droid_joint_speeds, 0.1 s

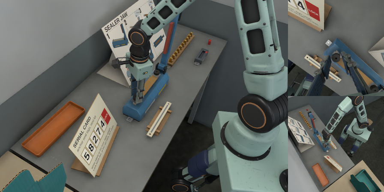R joints 52 29 21 119 -17 36 -51, 379 -233 115, 0 0 -100, 53 -85 0, 34. Torso joints 385. Base. Camera 359 462 841, -1 -69 -72, -99 -7 8

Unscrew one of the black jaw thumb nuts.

[-0.56, -0.04, -0.59, -0.04, 0.36, 0.01, 1.78, 0.75, 0.000, 0.000, 0.000, 0.00]
